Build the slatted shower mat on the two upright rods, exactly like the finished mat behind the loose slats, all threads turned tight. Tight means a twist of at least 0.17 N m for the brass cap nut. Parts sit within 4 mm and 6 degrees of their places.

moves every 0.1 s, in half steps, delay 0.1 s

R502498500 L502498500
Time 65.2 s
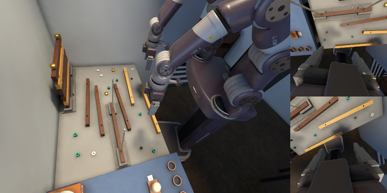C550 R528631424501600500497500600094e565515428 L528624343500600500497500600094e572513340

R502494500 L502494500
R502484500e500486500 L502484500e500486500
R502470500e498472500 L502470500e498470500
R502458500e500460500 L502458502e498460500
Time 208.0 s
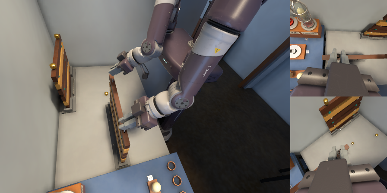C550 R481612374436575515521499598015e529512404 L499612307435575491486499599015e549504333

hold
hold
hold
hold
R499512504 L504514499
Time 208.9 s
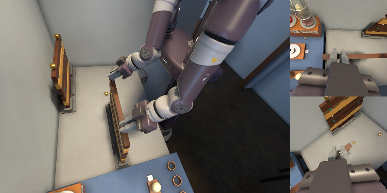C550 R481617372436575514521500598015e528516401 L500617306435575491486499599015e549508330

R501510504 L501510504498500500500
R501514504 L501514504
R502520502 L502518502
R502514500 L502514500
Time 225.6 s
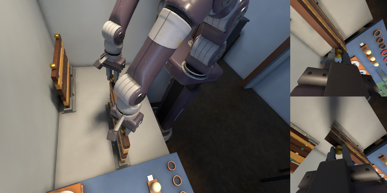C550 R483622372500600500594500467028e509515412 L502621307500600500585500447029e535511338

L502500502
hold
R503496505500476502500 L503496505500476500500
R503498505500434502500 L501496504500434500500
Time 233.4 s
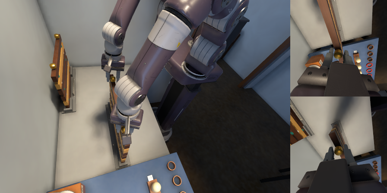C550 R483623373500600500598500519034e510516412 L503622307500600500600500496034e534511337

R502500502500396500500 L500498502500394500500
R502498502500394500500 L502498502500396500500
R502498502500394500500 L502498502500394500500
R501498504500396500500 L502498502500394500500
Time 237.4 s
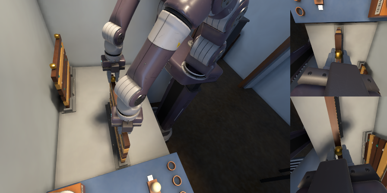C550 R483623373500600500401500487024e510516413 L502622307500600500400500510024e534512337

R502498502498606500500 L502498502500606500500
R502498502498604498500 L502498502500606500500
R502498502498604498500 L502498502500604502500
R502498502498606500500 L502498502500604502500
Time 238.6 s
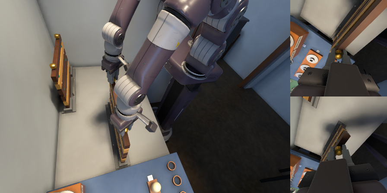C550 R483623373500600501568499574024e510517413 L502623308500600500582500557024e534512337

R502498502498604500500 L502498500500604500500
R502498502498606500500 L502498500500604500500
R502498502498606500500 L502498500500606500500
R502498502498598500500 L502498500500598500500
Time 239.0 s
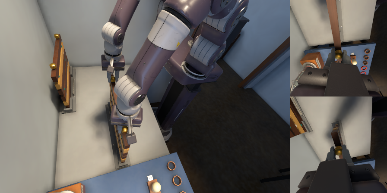C550 R483623372500600500599500512024e510517413 L502623308500600500599500490024e534512337

R502498502500560500500 L502498500500560500500
R502498502500520500500 L500498500500520502500
hold
hold
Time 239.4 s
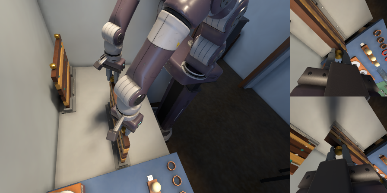C550 R483623372500600500594500465024e510517413 L503623308500600500584500445024e534512337

R502498502500500500510 L500498500500500500510
hold
L502498502
hold
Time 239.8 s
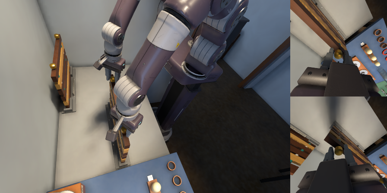C550 R483624372500600500594500465034e510517413 L502623307501600500583500445034e534512337

R501498504500492500500 L501496504500492502500
R501498504500454500500 L501498504500454500500
R502498502500416502500 L502498502500414500500
R502498502500398502500 L502498502498398500500
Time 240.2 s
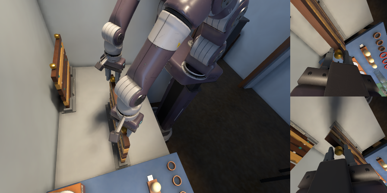C550 R483623373500600500598500480034e510517413 L503623307500600500591500459034e534512337

R502498502500394500500 L502498502500396500500
R502498502500394500500 L502498502500394500500
R502498502500396500500 L502498502500394500500
R501498504502396500500 L499498504500396500500
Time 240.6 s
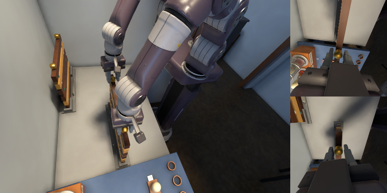C550 R483623372500600500582500557034e510516413 L503623307500600500593500537034e534512337

R501498504502394500500 L500496502500396498500
R502500502500394500500 L502496502500394498500
R502500502500396500500e497496495 L502498502500394500500e500502500
R501498504500396502500 L502498502500396500500
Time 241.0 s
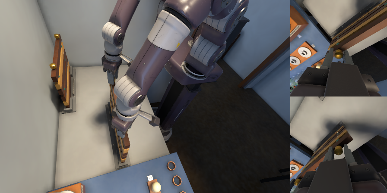C550 R483623372500600500516500599034e510517413 L502622307500600500538500593034e534512337

R502498502500394502500 L502498502500396500500
R502498502502394500500 L501498504498394500500
R501498504502396500500 L502498502498394500500
R499498504500396500500 L502498502500396500500
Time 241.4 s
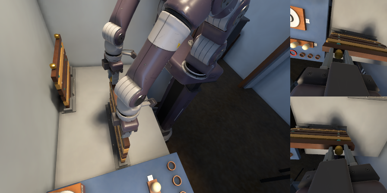C550 R483623373500600500439500579034e510516412 L502623307500600500459500591034e534512337

R500498502500394500500 L502498502500396500500
R502498502500394502500 L502496502500394500500
R502498502500396502500 L502496502500394500500
R502498502502396500500 L502498502500396500500
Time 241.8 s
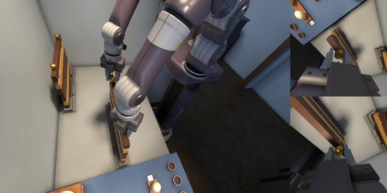C550 R483623373500600500401500510034e510516413 L502623307500600500406500533034e534512337

R501498504502394500500 L501498504500396500500
R500500502500394500500 L501498504500394500500
R500500502500396502500 L502498502500394500500
R502498502500396502500 L502498502500394500500
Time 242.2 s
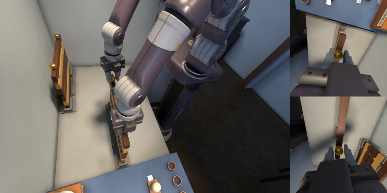C550 R483623373501600500424501435034e510516413 L503623307500600500411500454034e534512337

R502498502500394500500 L502498502498396500500
R502498502500394500500 L502498502498396500500
R502498502500402502500 L499496504500402500500
R502498502500440502500 L499496504500440500500
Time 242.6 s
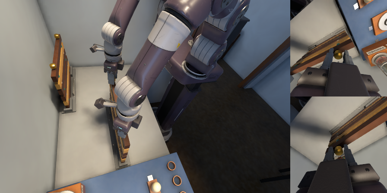C550 R483624372501600500495500400034e510516413 L503623307500600500472500404034e534512337

R501498504500480500500 L502498502500480500500
hold
hold
R502498502500502500466 L502498502498500500466
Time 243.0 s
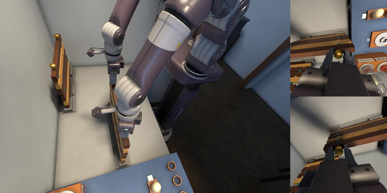C550 R483624373500600500522500402034e510516413 L502623307500600500499500400034e534512337

hold
hold
hold
R501498504500508500500 L502498502500508500500
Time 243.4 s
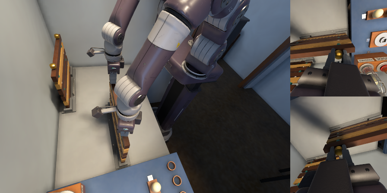C550 R483623372500600500521500402024e510516413 L503623307500600500499500400024e534512337

R499498504500544500500 L502498502500546500500
R501498504500584500500 L502498502500586500500
R501498504500602500500 L502498502500602502500
R501498504498606500500 L502498502500606500500
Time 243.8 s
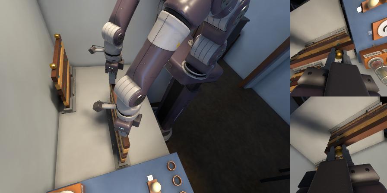C550 R483623372500600500488500401024e510516413 L503623307500600500466500406024e534512337

R501498504498606500500 L502498502500606500500
R499498504498606500500 L500498502500606500500
R501498504498606500500 L500498502500604500500
R501498504500606500500 L501498504500604500500
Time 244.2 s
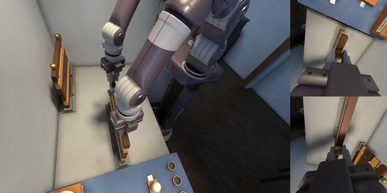C550 R483624372500600500414500449024e510516413 L502623307500600500405500470024e534512337

R501498504500606500500 L501498504500606500500
R501498504498606498500 L501498504500606500500
R501498504498606498500 L501498504500606500500
R501498504498606500500 L501498504500606500500
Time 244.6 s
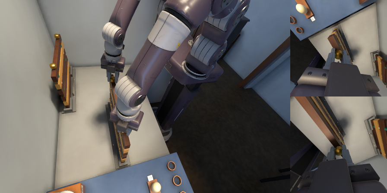C550 R483624372500600500402500518024e510516413 L502623307500600500408500539024e534512337

R501498504500606500500 L502498502500604500500
R501498504500606498500 L502498502500604500500
R501498504498604500500 L502498502500606500500
R502498502498604500500 L502498502500606500500
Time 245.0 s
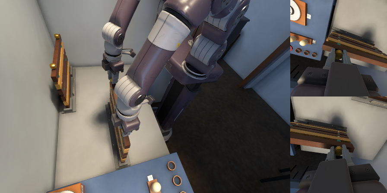C550 R483624372500600500454500589024e510516413 L502623307500600500475500597024e534512337

R502498502498606500500 L502498502500606500500
R502498502498606500500 L502498502500606500500
R502498502498606500500 L502498500500604500500
R502498502498604500500 L502498500500604500500
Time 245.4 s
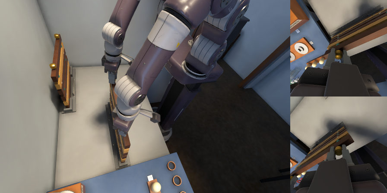C550 R483624373500600500523500597024e510516413 L502623307500600500545500589024e534512337

R502498502498604500500 L502498500500606500500
R502498502498606500500 L502498500500606500500
R502498502498606500500 L502498500500604500500
R502498500498606500500 L502498500500604500500
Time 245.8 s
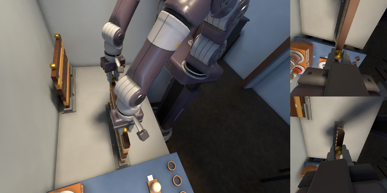C550 R483624373500600500587500550024e510517413 L502623308500600500596500529024e534512337

R502498502498606500500 L502498500500606500500
R502498502498598500500 L502498500500598502500
R502498502500560500500 L502498500500560502500
L502496500500520500500
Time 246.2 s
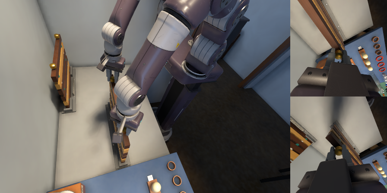C550 R483624373500600500596500474024e510517413 L502623308500600500588500453024e534512337

hold
hold
hold
hold
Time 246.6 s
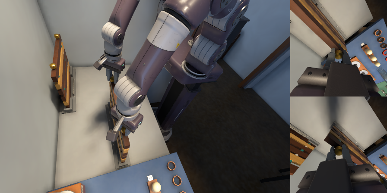C550 R483624373501600500594500465024e510517413 L502623307500600500583500445024e534512337

hold
hold
R502498502500500500510 L500496500500500502510
hold
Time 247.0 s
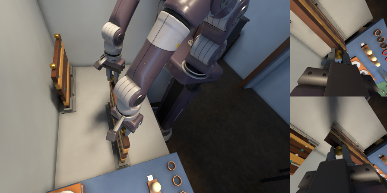C550 R483624373500600500594500466024e510517413 L502623307500600500583500445025e534512337

L502498502
hold
R500498502500480500500 L501498504498478500500
R500498502500438502500 L502498502498436498500
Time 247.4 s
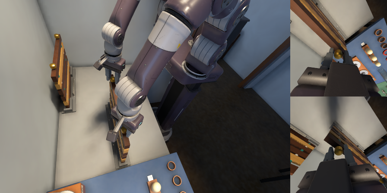C550 R483624372501600500595500468034e510517413 L502623307500600500585500447034e534512337

R502498502500408502500 L502498502500406500500
R504498503500398500500 L502498502500398500500
R504498503500394500500 L502498502500396500500
R501498504500394500500 L499496504500394500500
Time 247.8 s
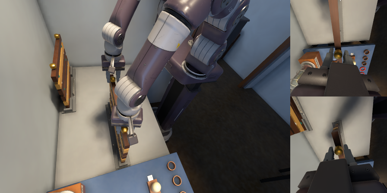C550 R483624372500600500589500545034e510516413 L502623307500600500597500524034e534512337

R501498504500396500500 L501496504500396500500
R501498504500396500500 L502498502500396500500
R502500502502396502500 L502498502500394500500
R502500502502396502500 L502498502500396498500
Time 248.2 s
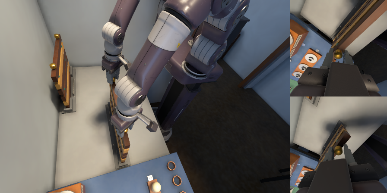C550 R483624373500600500529500596034e510516413 L502623307500600500549500587034e534512337

R502498502500396500500 L502498502500396498500
R499498504500396500500 L502498502500396500500
R499498504502396500500 L501498504500396500500
R501498504502396500500 L501498504500394500500
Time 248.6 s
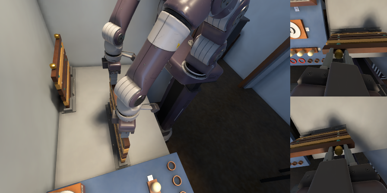C550 R483624373500600500460500592034e510516413 L502623307500600500482500598034e534512337

R504498503500394500500 L502498502500394500500
R502498502500394500500 L502498502500396500500
R502498502500396502500 L502498502500396500500
R501498504500396502500 L502498502500396500500
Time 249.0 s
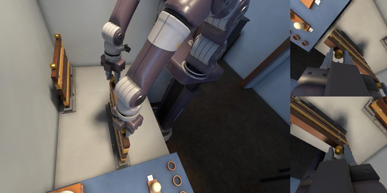C550 R483624373500600500406500534034e510517413 L502623307500600500416500554034e534512337

R501498504502396500500 L502498502500396500500
R500500502502396500500 L502498502500396500500
R500500502500396500500 L502498502500396500500
R502498502500396502500 L502496502500396498500
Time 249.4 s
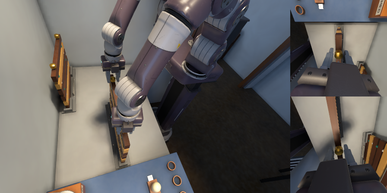C550 R483624373500600500410501456034e510517413 L503623307500600500403500477034e534512337

R502498502500396502500 L502496502500394498500
R502498502500396500500 L501498504498394500500
R502498502500396500500 L501498504498396500500
R502498502500396502500 L500498502500396500500
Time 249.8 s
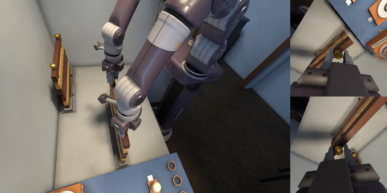C550 R483624372501600500469500405034e510517413 L503623307500600500450500414034e534512337

R502498502500416502500 L500498502500416500500
R502498502500458500500 L502498502500458500500
R499498504500488500500
R499498504
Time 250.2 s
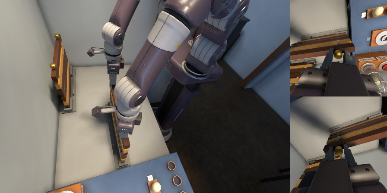C550 R483624372500600500518500402034e510517413 L502623307500600501496501400034e534512337

hold
R502498502500502500466 L501498504498500500466
hold
hold
